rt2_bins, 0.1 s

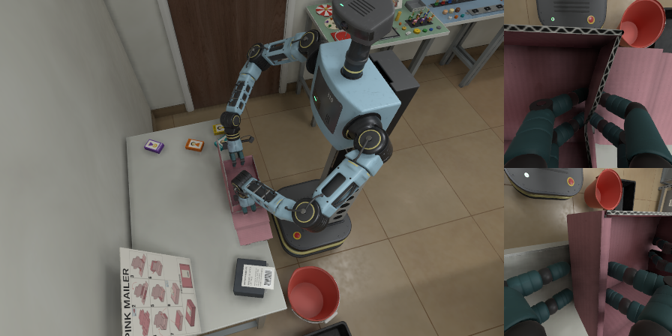R 421 -96 832, 2 50 -87, 2 87 50, 36, tips 19 -27 111, 19 25 110, -19 25 110, -19 -26 110. L 427 108 816, -6 0 -100, -1 100 0, 0, tips 17 7 127, 19 -5 127, -19 -6 127, -19 7 127. Base. Camera 542 646 2016, -13 -51 -85, -97 26 -1

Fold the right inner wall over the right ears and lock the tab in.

0 128 126 137 125 128 128 177 128 128 128 128 128 128 128 128 128 128 128 128 128 128 128 128 128 128 255 128 128 128 128 128 128 128 128 128 128 128 128 128 128 128
